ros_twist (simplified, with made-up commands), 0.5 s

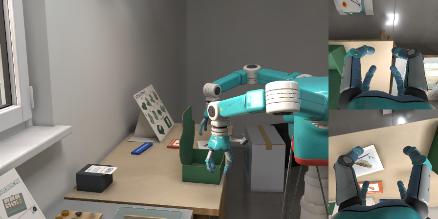R 492 -250 861, -1 0 -100, 79 61 0, 110, tips 0 -61 123, 62 0 123, 0 62 123, -62 0 123. L 400 342 889, -1 0 -100, -71 70 1, 54, tips 0 33 123, 33 0 123, 0 -34 123, -33 0 123. Base. Camera 280 1746 1410, 22 -95 -21, -98 -22 -1

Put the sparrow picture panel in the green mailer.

right_twist: {linear: {x: 0.055, y: -0.168, z: -0.011}, angular: {x: 0.00, y: -0.01, z: -0.82}}
right_gripper: {position: 0.110}
right_thumb: {thumb_x: 0.000, thumb_y: 0.000, thumb_z: 0.000}
right_index: {index_x: 0.000, index_y: 0.000, index_z: 0.000}
right_middle: {middle_x: 0.000, middle_y: 0.000, middle_z: 0.000}
right_ring: {ring_x: 0.000, ring_y: 0.000, ring_z: 0.000}
left_twist: {linear: {x: 0.000, y: 0.000, z: 0.000}, angular: {x: 0.00, y: 0.00, z: 0.00}}
left_gripper: {position: 0.054}
left_thumb: {thumb_x: 0.000, thumb_y: 0.000, thumb_z: 0.000}
left_index: {index_x: 0.000, index_y: 0.000, index_z: 0.000}
left_middle: {middle_x: 0.000, middle_y: 0.000, middle_z: 0.000}
left_ring: {ring_x: 0.000, ring_y: 0.000, ring_z: 0.000}
cmd_vel: {linear: {x: 0.000, y: 0.000}, angular: {z: 0.000}}
